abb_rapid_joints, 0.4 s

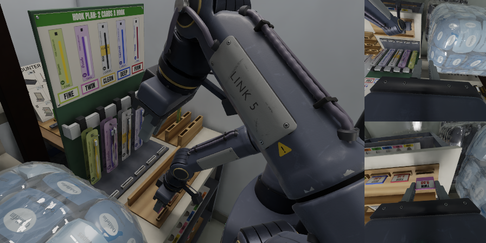R joints -84 68 -50 105 40 31 16, 393 97 73, 30 0 -95, -1 100 0, 49. L joints -50 -17 -13 90 -34 97 26, 327 251 485, 40 0 -92, 0 100 0, 17. Torso joints 456. Base. Camera 124 518 721, 39 -75 -54, -86 -50 8
T_ROB_R: MoveAbsJ [-83.5,68.1,-49.8,104.7,40.2,31.3,16.0], vmax, fine, tool0;
T_ROB_R: g_MoveTo 49.1;
T_ROB_L: MoveAbsJ [-50.2,-17.2,-13.2,90.0,-33.8,96.7,25.9], vmax, fine, tool0;
T_ROB_L: g_MoveTo 16.9;
Set_torso [456.4];
Set_base [0.0,0.0,0.0];

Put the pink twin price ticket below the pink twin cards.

T_ROB_R: MoveAbsJ [-74.0,67.6,-53.8,93.2,36.3,39.1,12.3], vmax, fine, tool0;
T_ROB_R: g_MoveTo 42.4;
T_ROB_L: MoveAbsJ [-50.2,-17.3,-13.2,90.1,-33.8,96.6,25.9], vmax, fine, tool0;
